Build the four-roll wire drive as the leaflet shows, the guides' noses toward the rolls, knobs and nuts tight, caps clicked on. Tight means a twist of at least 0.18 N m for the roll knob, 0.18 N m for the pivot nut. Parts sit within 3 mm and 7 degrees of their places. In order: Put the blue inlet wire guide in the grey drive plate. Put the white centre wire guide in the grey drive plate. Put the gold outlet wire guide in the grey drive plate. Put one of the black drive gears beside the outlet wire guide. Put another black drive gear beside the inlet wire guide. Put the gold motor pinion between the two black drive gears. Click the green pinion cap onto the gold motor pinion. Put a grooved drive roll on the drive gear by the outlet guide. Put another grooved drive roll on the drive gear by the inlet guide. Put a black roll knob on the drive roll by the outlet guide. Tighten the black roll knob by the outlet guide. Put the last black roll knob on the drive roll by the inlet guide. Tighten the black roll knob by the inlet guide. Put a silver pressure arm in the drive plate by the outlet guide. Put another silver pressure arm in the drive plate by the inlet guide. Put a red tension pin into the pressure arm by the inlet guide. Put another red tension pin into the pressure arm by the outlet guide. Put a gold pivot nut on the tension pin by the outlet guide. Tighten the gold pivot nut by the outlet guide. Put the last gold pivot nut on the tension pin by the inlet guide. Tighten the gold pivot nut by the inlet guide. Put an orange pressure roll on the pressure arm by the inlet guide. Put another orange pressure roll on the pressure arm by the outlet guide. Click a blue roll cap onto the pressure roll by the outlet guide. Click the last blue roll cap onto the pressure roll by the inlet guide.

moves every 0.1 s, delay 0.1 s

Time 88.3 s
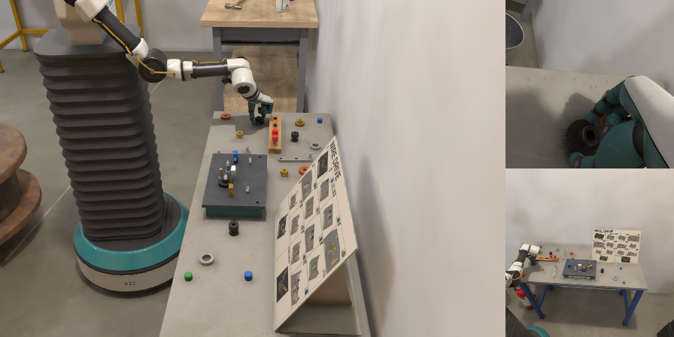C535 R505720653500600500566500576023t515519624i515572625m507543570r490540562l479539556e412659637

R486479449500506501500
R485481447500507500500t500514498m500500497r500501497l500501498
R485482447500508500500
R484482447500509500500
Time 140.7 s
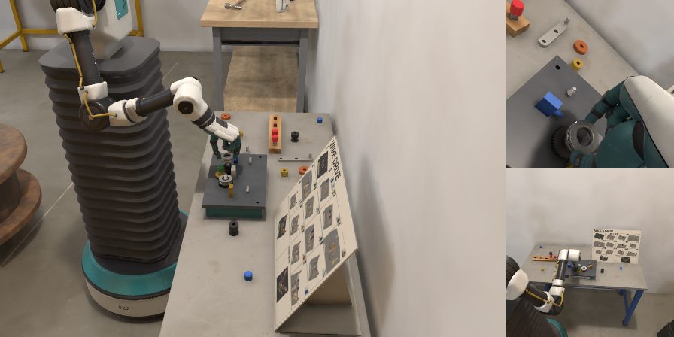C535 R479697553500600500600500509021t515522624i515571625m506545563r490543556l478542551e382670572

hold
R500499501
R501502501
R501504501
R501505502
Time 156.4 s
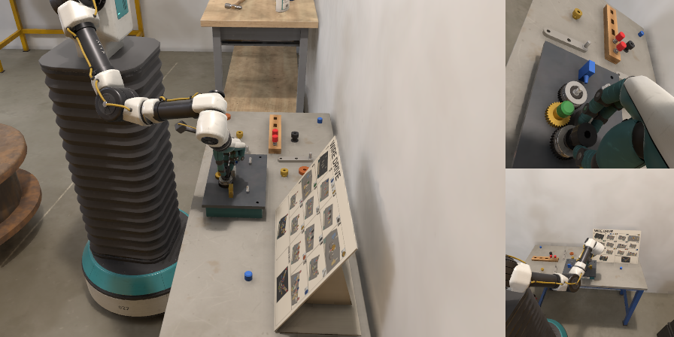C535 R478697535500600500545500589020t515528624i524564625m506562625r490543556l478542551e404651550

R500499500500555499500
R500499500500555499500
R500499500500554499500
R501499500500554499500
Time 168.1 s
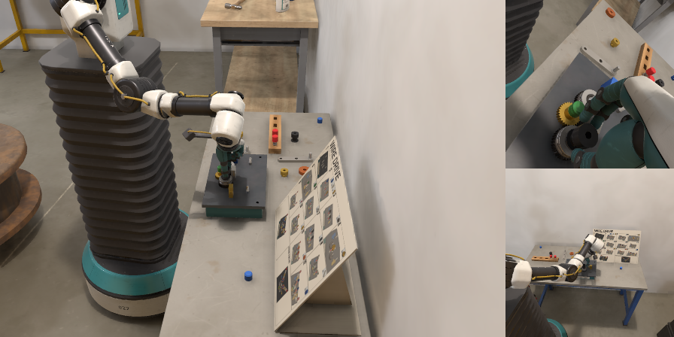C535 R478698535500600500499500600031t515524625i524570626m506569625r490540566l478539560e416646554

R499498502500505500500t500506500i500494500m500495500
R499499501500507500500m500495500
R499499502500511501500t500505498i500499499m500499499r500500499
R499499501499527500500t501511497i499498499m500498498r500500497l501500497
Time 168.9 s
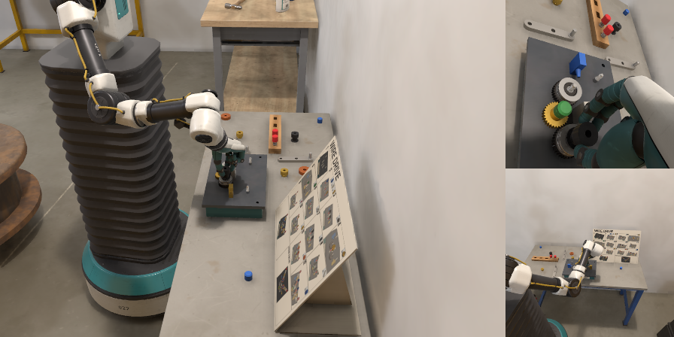C535 R478698535498600499562502579021t514529624i524566625m506564624r491540562l479539557e398653550

R499498503500555499500t504517495i499491497m500492497r499500497l500501498
R500498503500555499500t504516495l501501498
R500498503499555499500t505515496i498492498m500493498r500501497l500501498
R500498503499556499500l500501498
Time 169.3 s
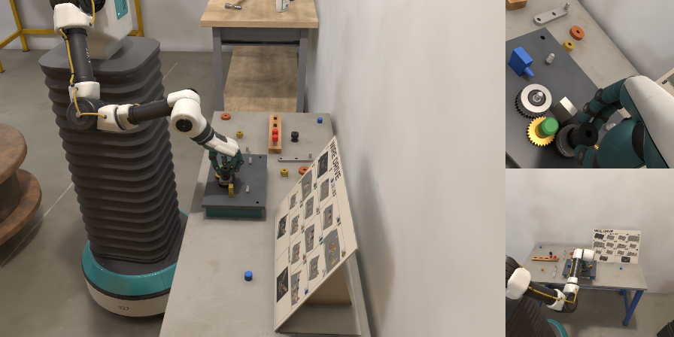C535 R478698535498600500597502524020t513530624i524565625m506564624r490540560l479540554e381661553

R500498503499557499500t505515496m500494498r500501498l500500498
R501498502499557500500t505514496i499492498l500501498
R501498502499558500500t504512497i499493498m500495498r499501499
R501498502499561501500
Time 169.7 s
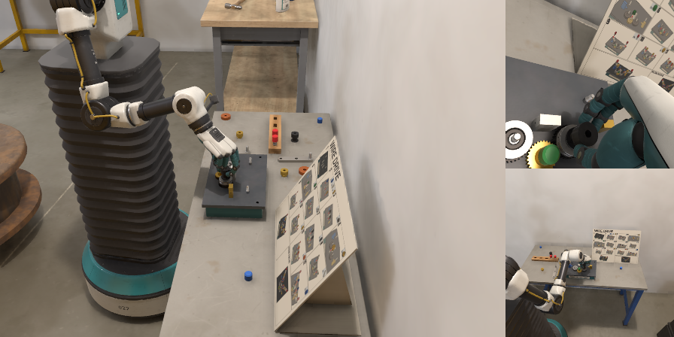C535 R478698535499600501580501441021t514529624i524565625m506564625r490541557l478541551e384669572

R501498502499564501500t504511497r500501499
R501498502499566501500r500501499
R501498502499565501500
R501498501499565501500
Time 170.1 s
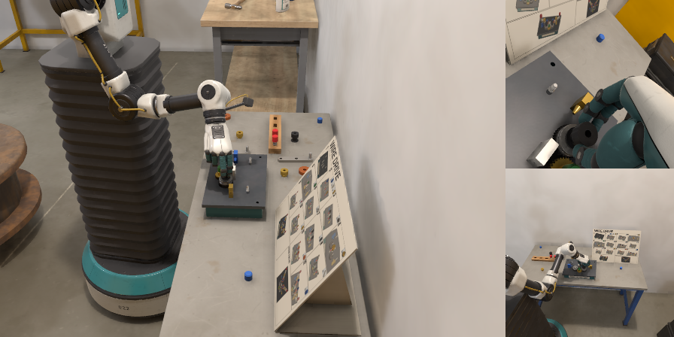C535 R478698535500600501506501400021t515529624i524566625m506564625r490542556l478542551e400668587

R501497501499554501500
R501497501499531501500t503513496r500501500
hold
Ri499493498m500495498
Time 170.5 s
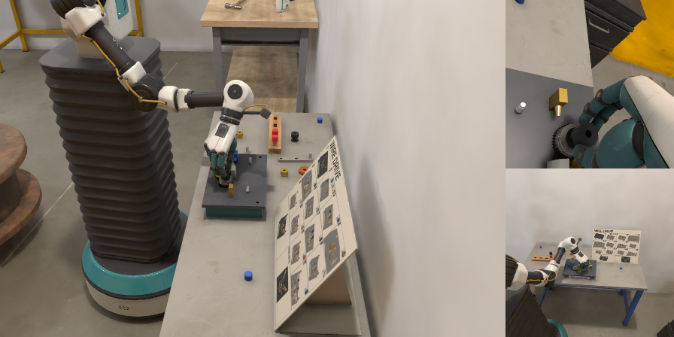C535 R478698536500600501449500414021t514529624i524565625m506564625r490543556l478542551e417660587

Rt504515496i499492498m500494498
Rt503512497i499494498m500495498
R500497501499498500500t501505499i500498499m500498499
R500497501499496500500t500499500i500501500m500501500
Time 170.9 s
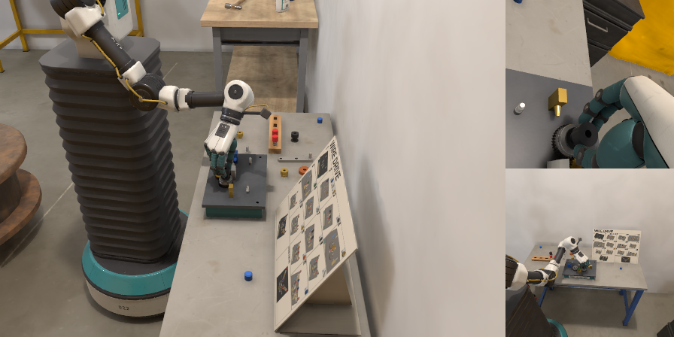C535 R478698536500600501448500414021t514529624i524565625m506564625r490543556l478542551e417659587

R500497501500493500500t500497500i500503500m500503500
R499498501500489500500t500497500i500503500m500503500
R499499501500471500500
R499499501500451500500m500501500
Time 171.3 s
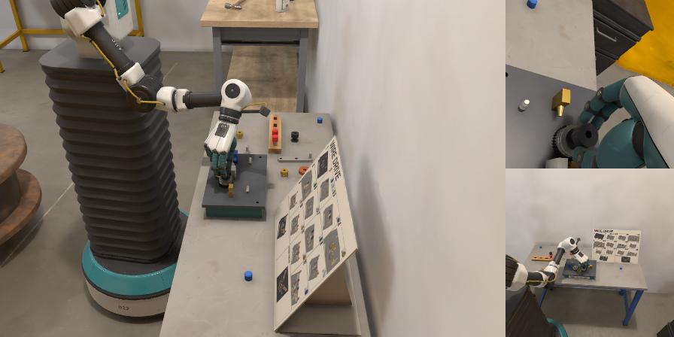C535 R478698535500600500460500408027t514526624i524569625m506567625r490543556l478542551e415661588

R498498501500440500500t500499500m500501500r500500503l500499501
R498498501500436500500m500501500
R499498501500435500500t501499500r500499504l501498505
R500498501500435499500m500501500r500496505l501499503
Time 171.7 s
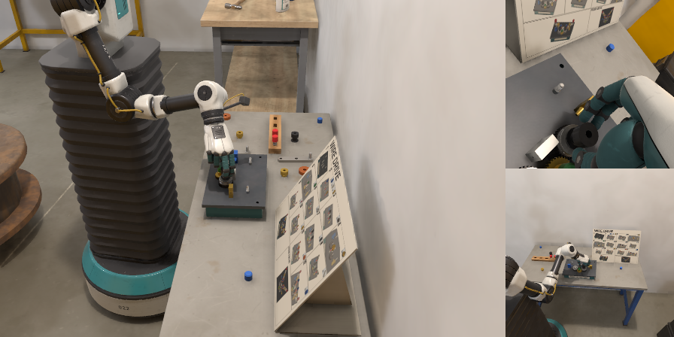C535 R478698535499600500540501408029t514525624i524569625m506568625r490543559l478541552e398669586

R500498501500437499500r500497504l501498504
R499498502500441499500r500499504l500499504
R499498502501443500500r500500502
R500498502501444500500r500500502
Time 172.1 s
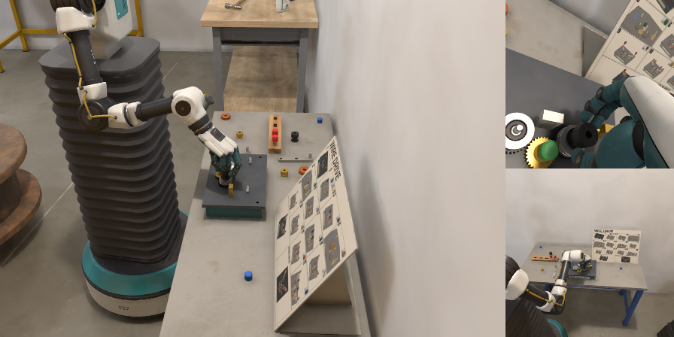C535 R478698535499600498595501469030t515524624i524569625m506569625r490540564l479539558e382669570

R501498501501444500500l500500501
R500498501501445500500r500500501
R500498500502445500500
R500498500502445500500
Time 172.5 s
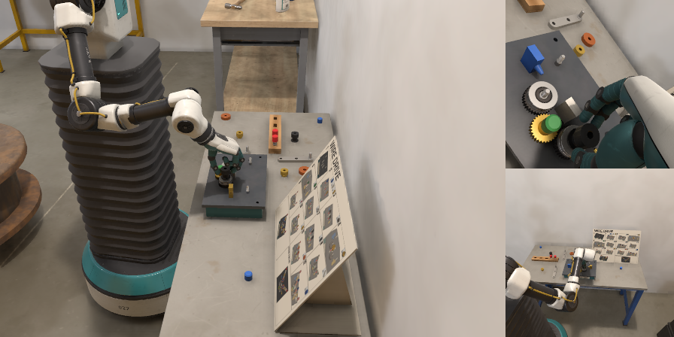C535 R478698536499600498590502544030t515524624i524569625m506569625r490540566l478539559e382660552

R500497500501444500500
R500497502501444500500
R500497502501445501500
R499497503501452501500
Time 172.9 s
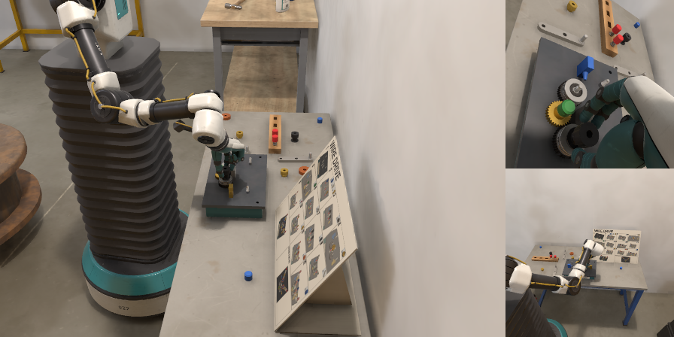C535 R478698535501600498535501594030t515524624i524569625m506569625r490540566l478539559e400653550

R499497503501470501500
R498497502
hold
hold
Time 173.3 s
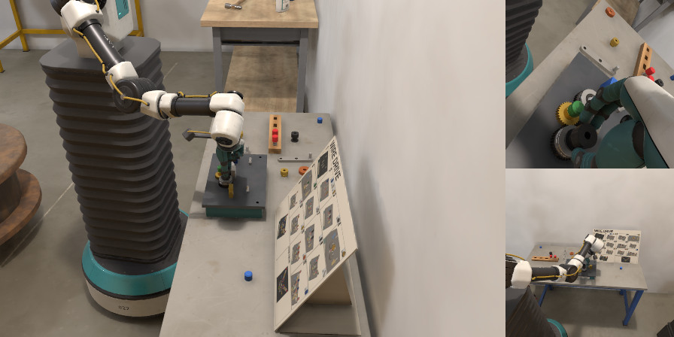C535 R478698536501600500499500600030t515524624i524569625m506569625r490540566l478539559e415646554

R498498501500502501500t500501500i500499500m500499500
R499498501500504500500t500504500i500496500m500496500
R499499501500507500500
R498499501500512500500t500504500i500496500m500496500
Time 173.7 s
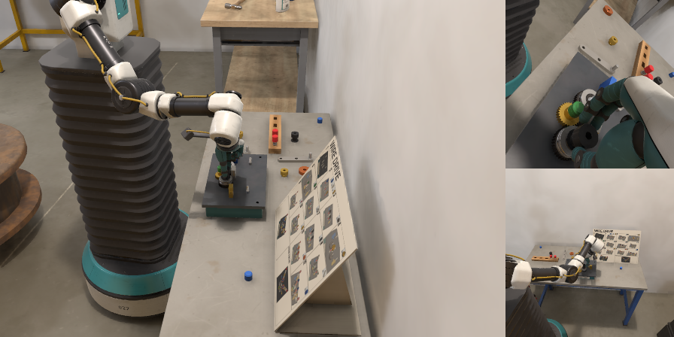C535 R478697535501600500503500600026t515526624i524567625m506567625r490540566l478539559e415646554

R498499501499528500500t500503499i499500500m500500499
R498499501499544500500t501510497i499497499m500497498r500501498l501501498
R498498501500554500500t502517495i499493498m500493497r500500497
R499497501500557499500t503516495i499492497r500500497l501501497
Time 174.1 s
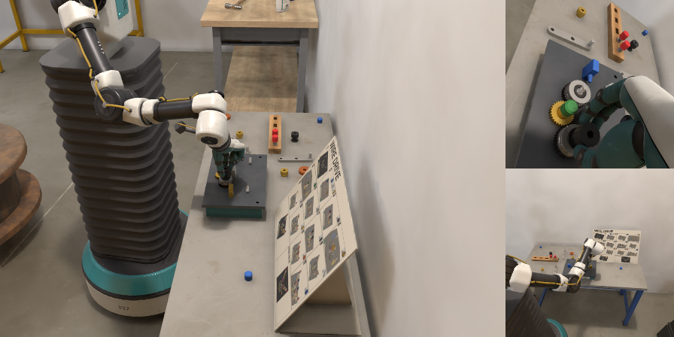C535 R478698535499600498545502589022t514529623i523566625m506566624r490540565l479539558e403652551

R499498502500556499500t503516495i499491497m500490497r500500497
R499498502499555499500r500500497l500500498
R500497501499555499500t503515496r500500497l500500498
R500497501499556499500i498491498r500500497l500500498
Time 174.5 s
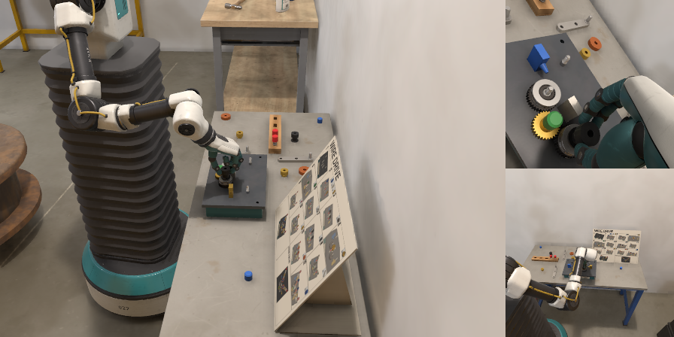C535 R477698535499600499591502542020t514530623i524565625m507566625r490540561l479540555e383659551

R500497501499556500500
R499498501499557500500r500501497l500501498
R499498500499557500500
R499498500498558500500
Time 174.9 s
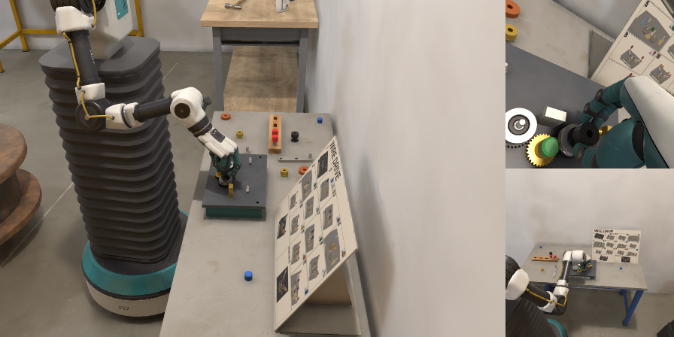C535 R478698535499600501591501458021t515530624i524566625m507566625r490541558l478541553e381668567

R499498500498562501500i499490497r499501499l500501499
R499498500499564501500t499510497i499493498m499494498l500501499
R499498500499564501500r500501499
R499498500499565501500m499495498r500502499
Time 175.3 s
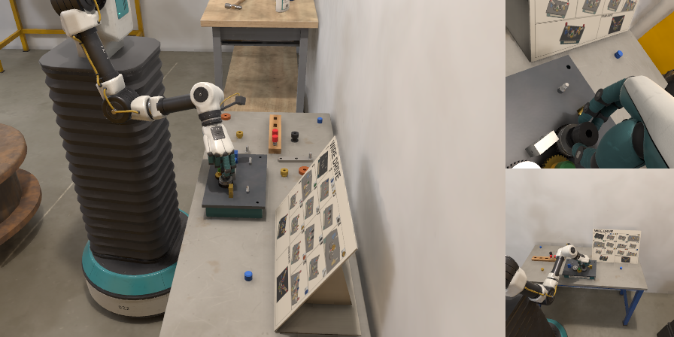C535 R478698535499600501539502408021t517530624i524565625m507565625r490542556l478542551e395670585

R499497501499565501500
R498497501499553501500t499513496
R498497501499530501500t500515496i499493498m500495498
Rt501517495i499492498m500494498
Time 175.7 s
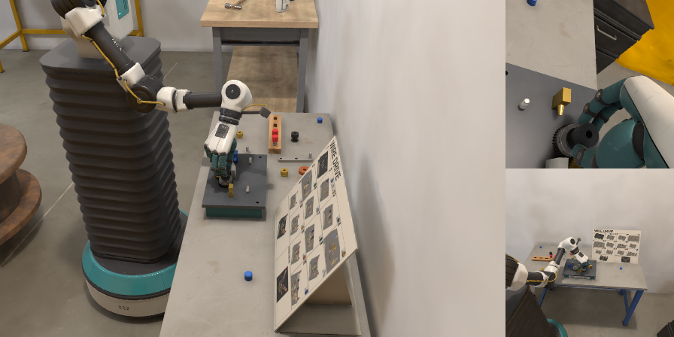C535 R478698535499600501452501412021t515529624i524565625m506564624r490543556l478542551e415661587

R497497501t501518495m500493498
hold
R499498501500500500500
hold
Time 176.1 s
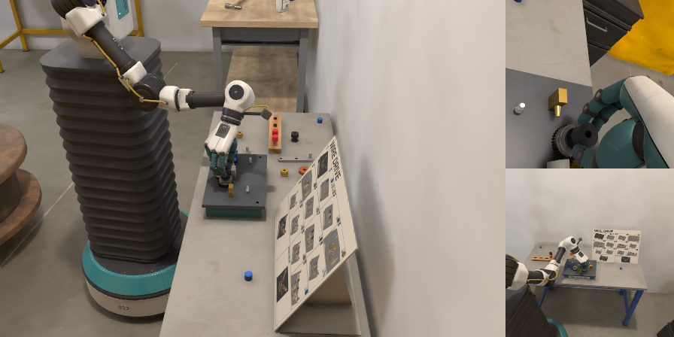C535 R478698535499600501448500414020t516529624i524564625m506564625r490543556l478542551e417659587

hold
hold
R498498501500497499500t500515495m500494497
R498497501500495499500t500507498i499497499m500497499
R499497501500492500500t500499500i500501500m500501500
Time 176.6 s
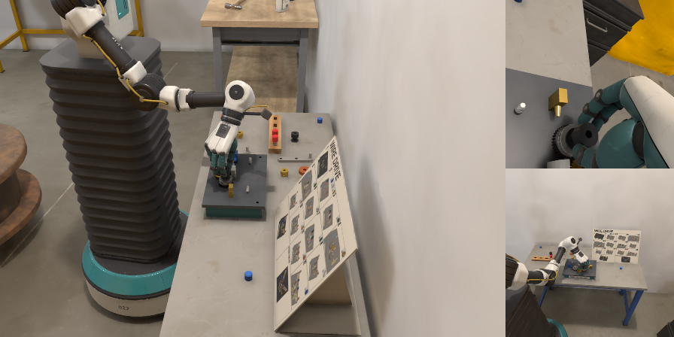C535 R478698535499600501449500414020t516529624i524564625m506564625r490543556l478542551e417659587

R499497501500487500500t500498500i500503500m500503500
R500498501500468499500t499497500i500504500m500504500
R500499501500449499500
R499499501500438500500
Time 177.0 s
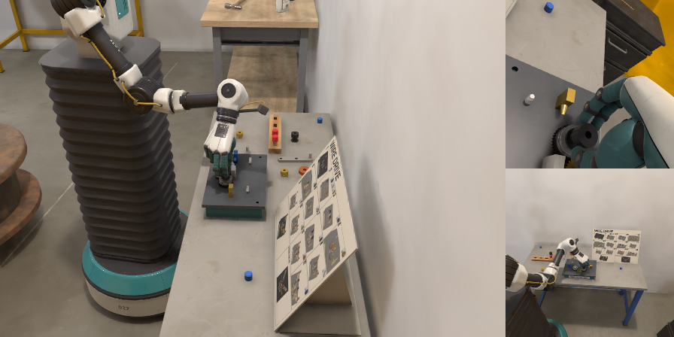C535 R478698535499600501468500405026t516526624i524567625m506567625r490543556l478542551e412662588

R499498501500435500500m500501500r500499502l500500503
R499498501499435499500r500498506l501498505
R500498501499435498500m500501500r500498504l501497504
R500498502500438498500r500498506l501498504
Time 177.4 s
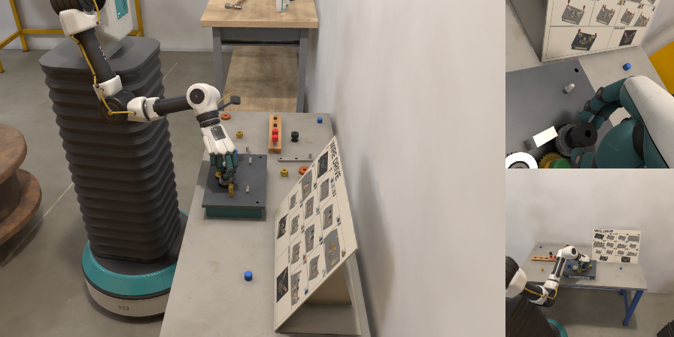C535 R478698535497600499552501414029t515525624i524569625m506569625r490542558l478541554e393670584

R500497502500440499500r500499505l500499504
R500497502501442499500l500500503
R500497502501443499500r500500502
R501497502501444499500
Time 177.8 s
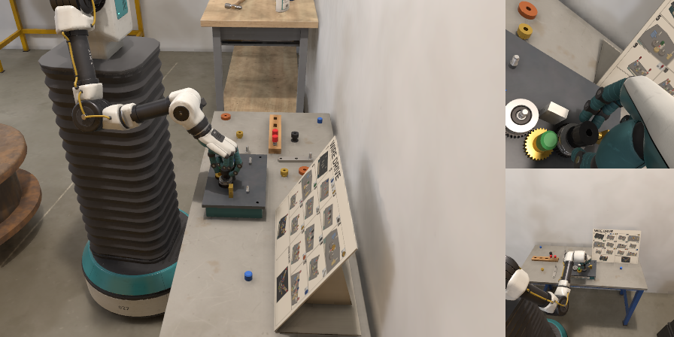C535 R477698535499600497598501480030t515525624i524569625m506569625r490540565l478539559e380667564

R501497501501444499500
R501497501501445500500
R501497501501445500500
R501496502501444499500
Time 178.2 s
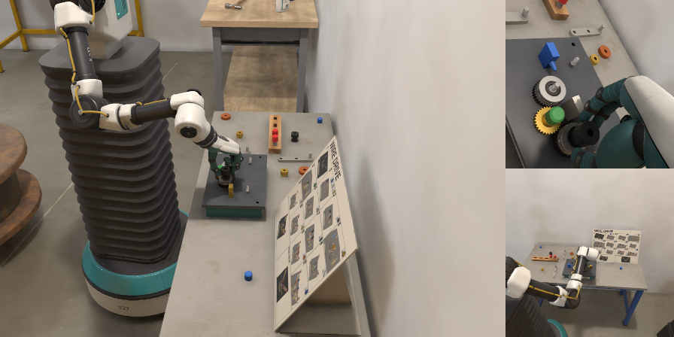C535 R478698535500600497579502561030t515525624i524569625m506569625r490540566l478539559e385658550

R500496502501443499500
R500497502501444500500
R500497503501453500500
R500496504501473500500
